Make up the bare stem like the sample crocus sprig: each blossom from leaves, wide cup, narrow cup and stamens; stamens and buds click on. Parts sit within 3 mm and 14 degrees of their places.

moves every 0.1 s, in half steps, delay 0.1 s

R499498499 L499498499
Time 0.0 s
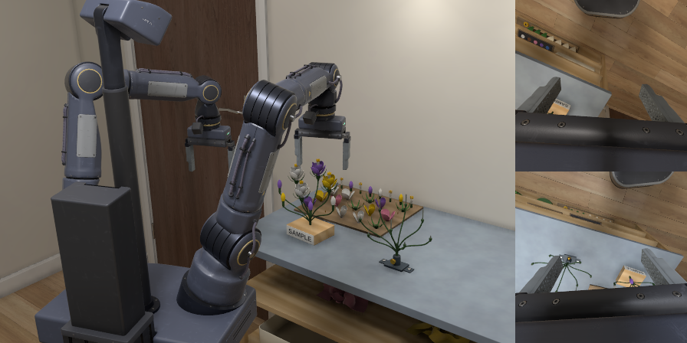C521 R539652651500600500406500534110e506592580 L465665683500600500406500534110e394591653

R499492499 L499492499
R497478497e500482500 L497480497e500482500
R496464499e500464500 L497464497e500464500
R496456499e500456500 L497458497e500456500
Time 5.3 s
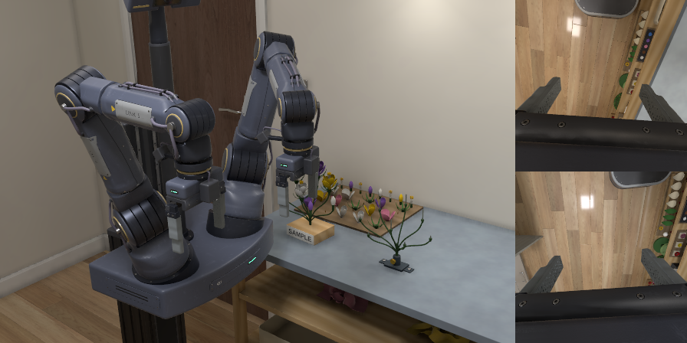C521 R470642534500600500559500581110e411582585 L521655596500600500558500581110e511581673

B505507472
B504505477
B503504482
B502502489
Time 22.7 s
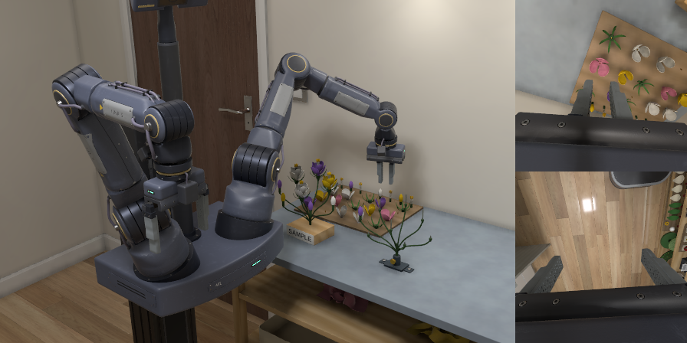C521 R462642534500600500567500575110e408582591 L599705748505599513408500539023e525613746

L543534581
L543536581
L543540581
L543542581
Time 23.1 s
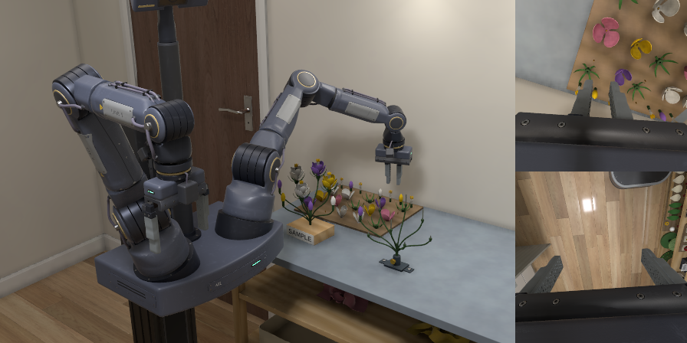C521 R462642534500600500567500575110e408582591 L608713766505599512408500539023e532628752

L538540571
L532540560
L519536539
L506528514
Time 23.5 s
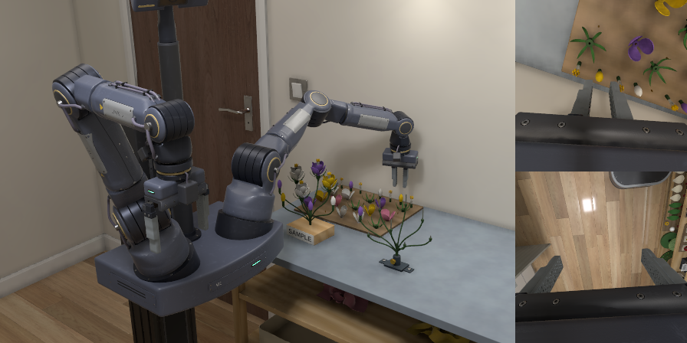C521 R462642534500600500567500575110e408582591 L617723782505599512408500539023e542644753

L500512503
L500502500
hold
hold
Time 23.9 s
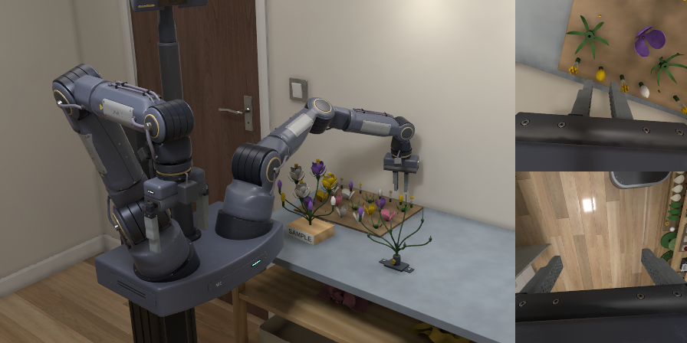C521 R462642534500600500567500575110e408582591 L618727784505599513408500539023e543648753

L499496499
hold
hold
L497494497
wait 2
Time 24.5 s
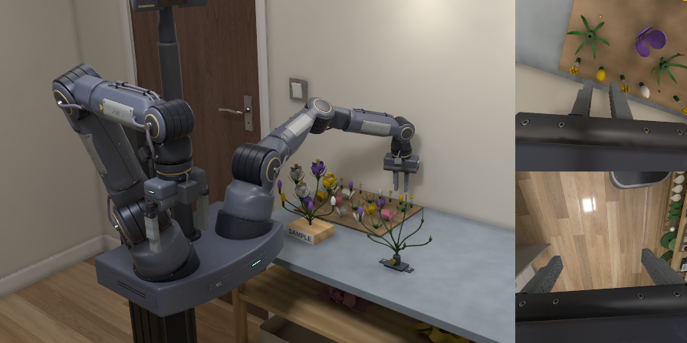C521 R462642534500600500567500575110e408582591 L618727784505599513408500539023e543648753

L499498499
hold
L499506499
L499524499
L497536500
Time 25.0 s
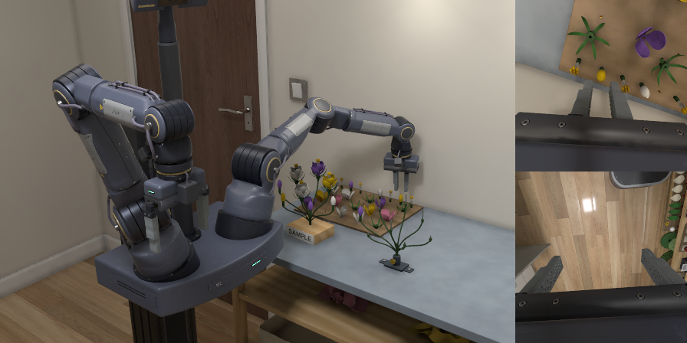C521 R462642534500600500567500575110e408582591 L618728783505599513408500539023e543648753

L497536500
L499528499
L499520499
L499510499
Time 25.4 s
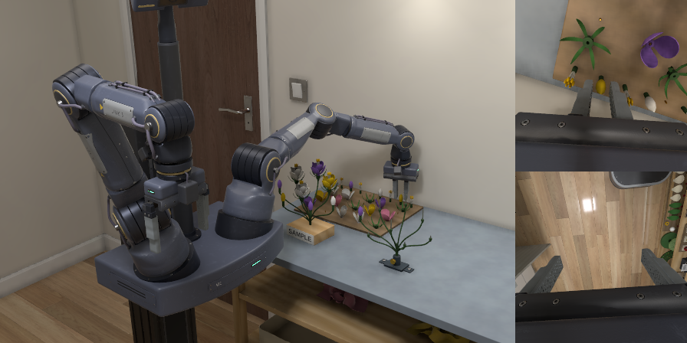C521 R462642534500600500567500575110e408582591 L618735783505599513408500539023e544653753

hold
L497500500
L497498500
hold
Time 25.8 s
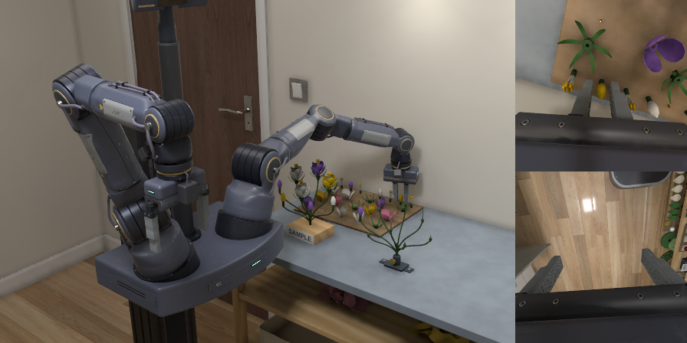C521 R462642534500600500567500575110e408582591 L618737783505599513408500539023e544654753

L499496499500500500494
hold
hold
L497498500500500500494
L497498500500500500494
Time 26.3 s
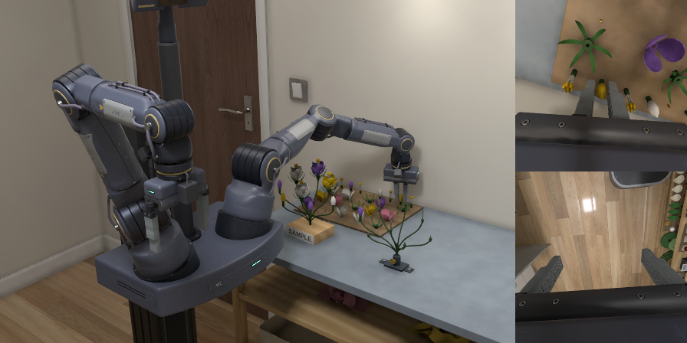C521 R462642534500600500567500575110e408582591 L618737783505599513408500539014e544654753

L497498500500500500495
hold
L499498499500500500496
hold
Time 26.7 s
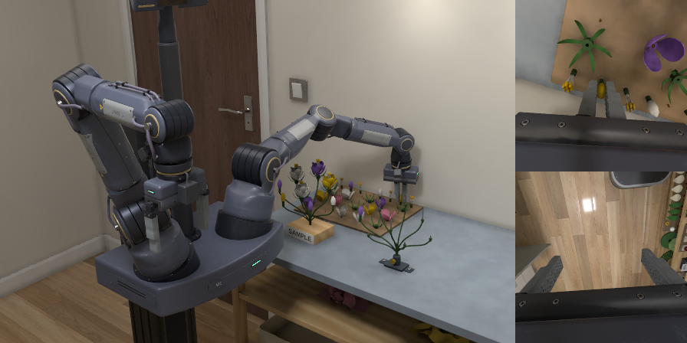C521 R462642534500600500567500575110e408582591 L618737783505599513408500540011e544654753

L499498499500500500497
L497492500500500500497
L497480500
L494460492
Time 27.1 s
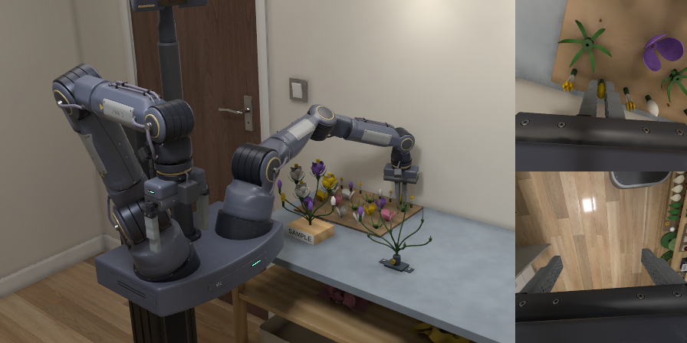C521 R462642534500600500567500575110e408582591 L618736784505599513408500540010e544654753

L487440478
L479428463
L468428445
L460434430
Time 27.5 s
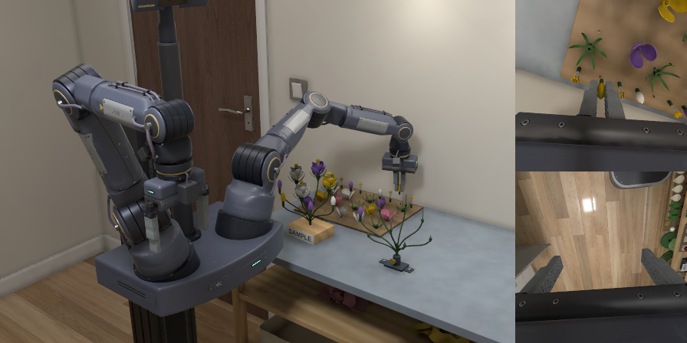C521 R462642534500600500567500575110e408582591 L615723778505599513408500540010e540643754

L456442420499500499500
L451448419
L451452419
L451456417e468424469
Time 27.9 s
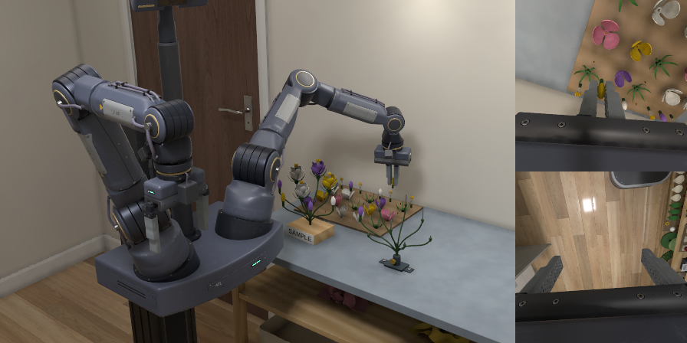C521 R462642534500600500567500575110e408582591 L605711761506599513408500540010e530625752

L450458415
L448460414
L448462411
L451466414
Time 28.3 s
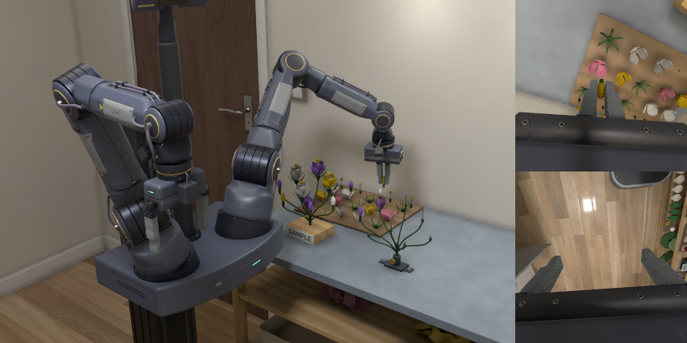C521 R462642534500600500567500575110e408582591 L594703742506599513408500540010e523609744

L451468411
L451470411
L454474411
L455478409
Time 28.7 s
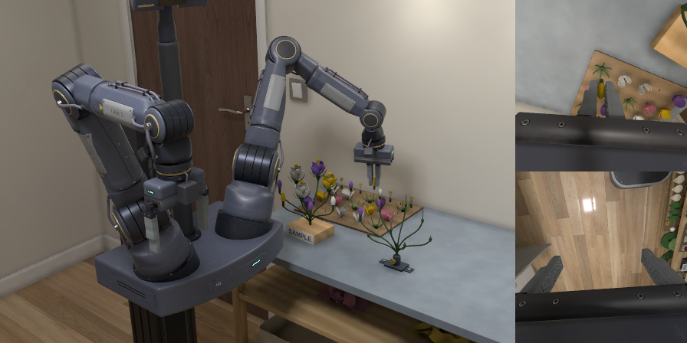C521 R462642534500600500567500575110e408582591 L584696722506599513408500539010e518596733

L456480408
L459484405
L463490403e497478449
L470498407499500501500e503478433
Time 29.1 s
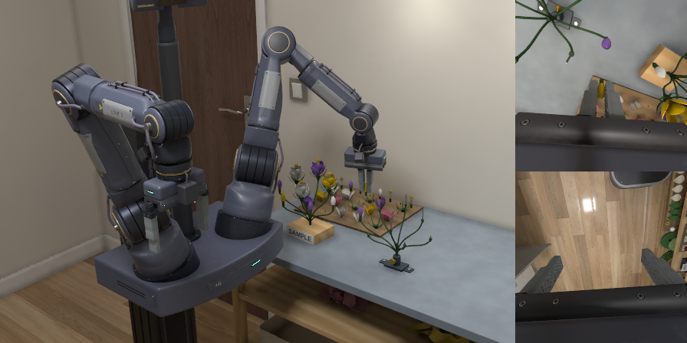C521 R461642534500600500567500575110e408582591 L575693702506599513408500539010e514586716

L482506417e507470386
L493512427
L505524435499500499500
L515544447
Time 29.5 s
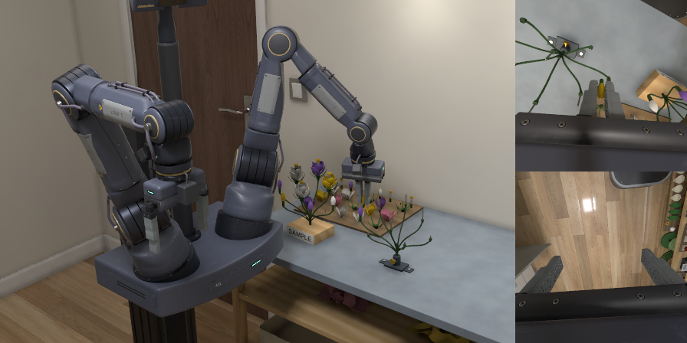C521 R461642534500600500567500575110e408582591 L571695684505599513408500539010e516580695

L516550466
L509542487
L500522500
L497506503
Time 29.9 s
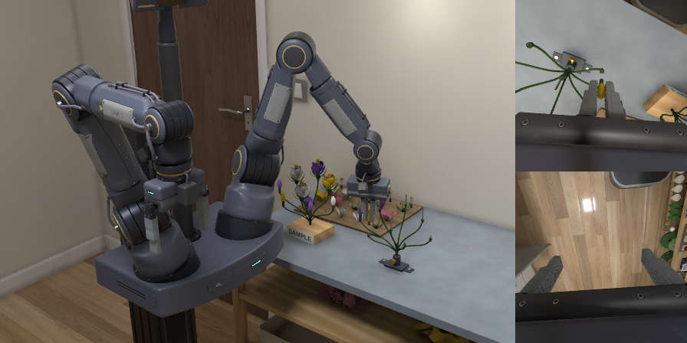C521 R462642534500600500567500575110e408582591 L574704678505599513408500539010e524583676

hold
L500498500500500500504
hold
L500504503500500500504
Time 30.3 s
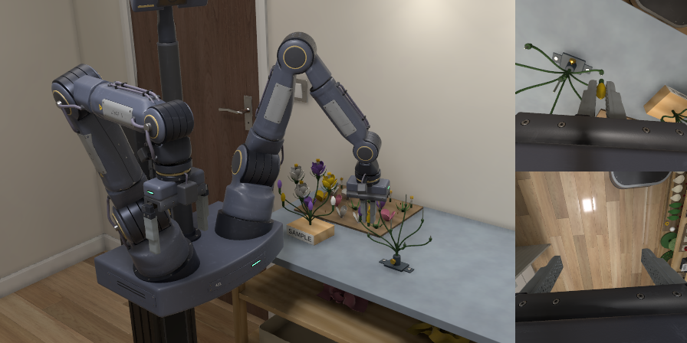C521 R461642534500600500567500575110e408582591 L574705677505599513408500539012e525583676

L499512504
L500516503
L499518501
L499516501
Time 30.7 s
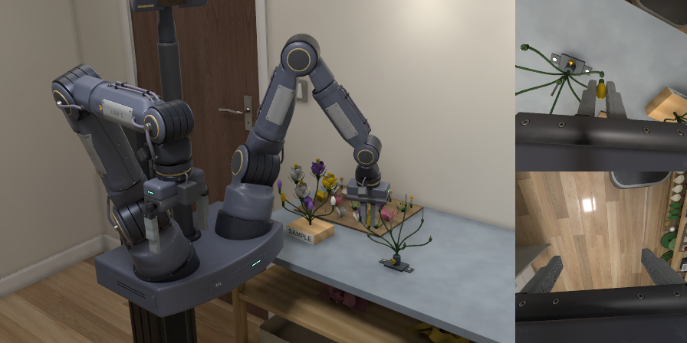C521 R462642534500600500567500575110e408582591 L574708678505599513408500539013e527584674

L499514501
L499514501500500500504
L499516501
L499512501
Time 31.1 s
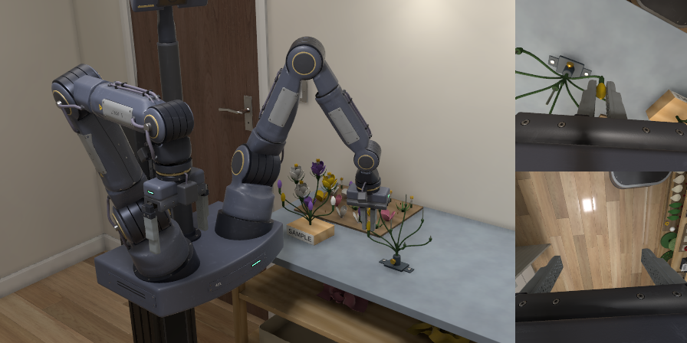C521 R461642534500600500567500575110e408582591 L574711678505599513408500539013e530586672

hold
L499506501
L499500501
L499496501
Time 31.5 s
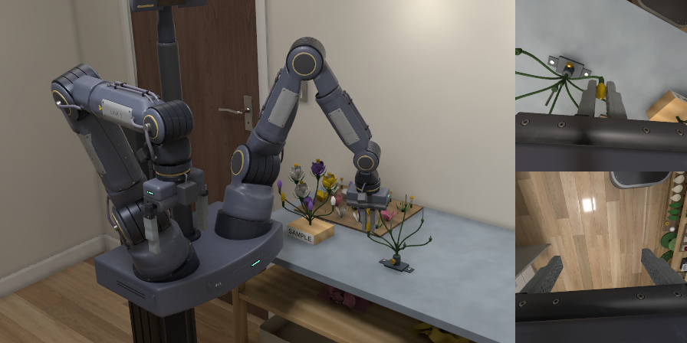C521 R461642534500600500567500575110e408582591 L574711678506599513408500539013e531586671

hold
hold
L499496501500500500510
hold
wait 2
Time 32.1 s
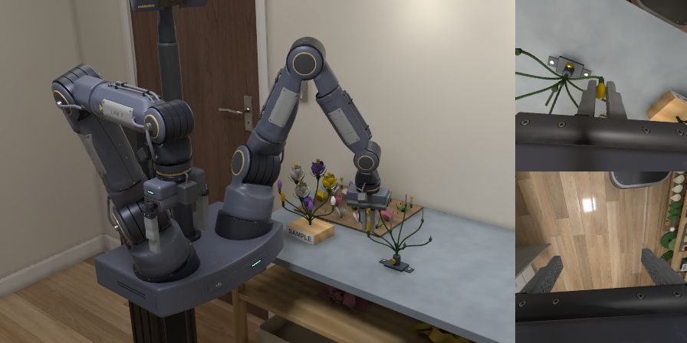C521 R462642534500600500567500575110e408582591 L574711678505599513408500540013e531586672

hold
hold
L499492501
L499466501
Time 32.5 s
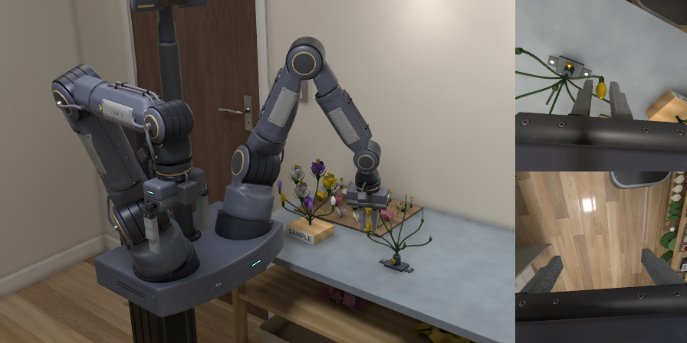C521 R461642534500600500567500575110e408582591 L574711678505599513408500540023e530586672

L501440508
L499434537
L496444568
L493466593
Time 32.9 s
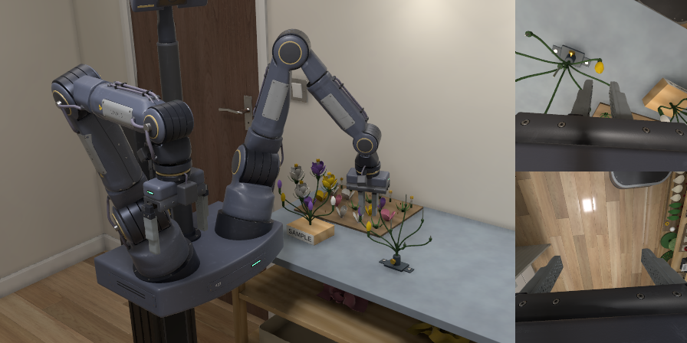C521 R461642534500600500567500575110e408582591 L574699683506599513408500540023e522582681

L492488602
L492500605
L492506605
L492508605
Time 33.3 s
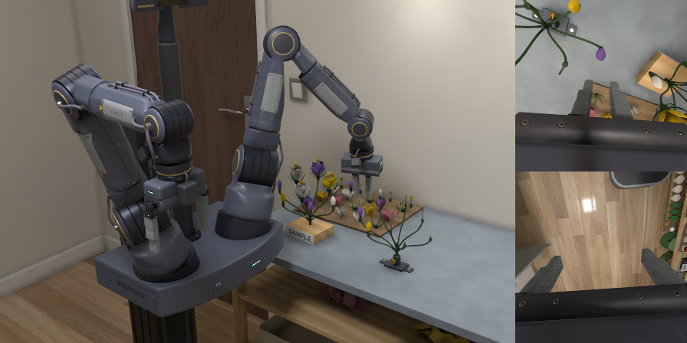C521 R461642534500600500567500575110e408582591 L573696705505599512408500540023e516582701

L491510604e515498484
L492512597
L493516598
L493516595
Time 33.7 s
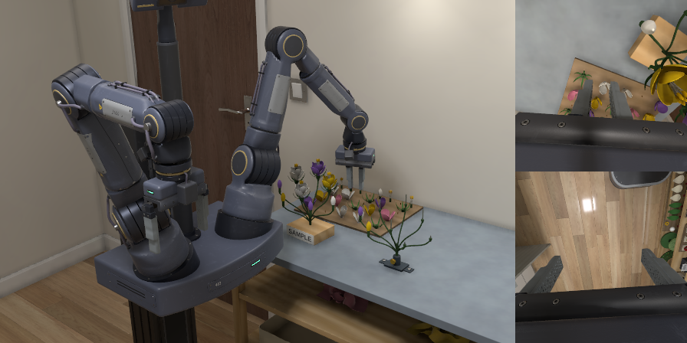C521 R461642534500600500567500575110e408582591 L571699727505599512408500539023e519582700

L492518597
L492518600
L493520604
L493522604
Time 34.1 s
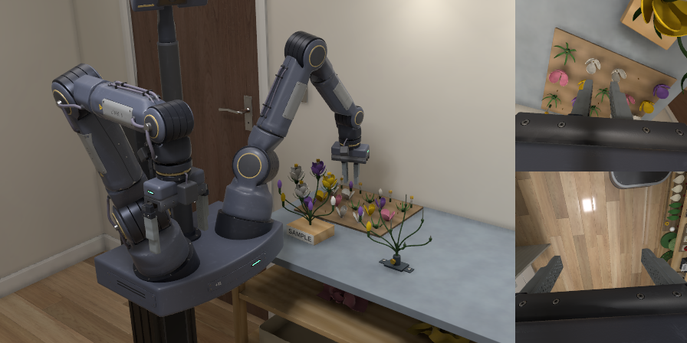C521 R461642534500600500567500575110e408582591 L570703749505599513408500540023e532587699

L491522604
L492522605
L495522602
L498524602
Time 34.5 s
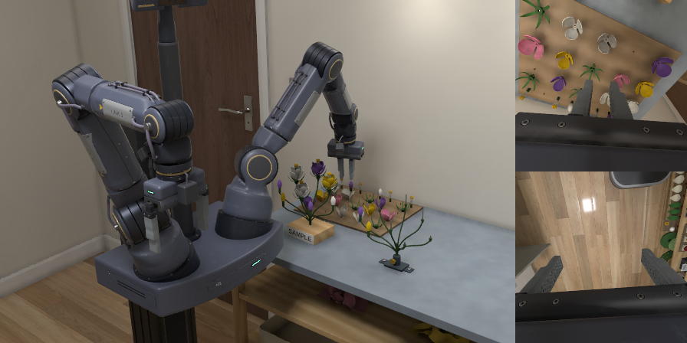C521 R462642534500600500567500575110e408582591 L569708771505599512408500540023e544597708

L499526603
L503528602
L506528602
L513528597
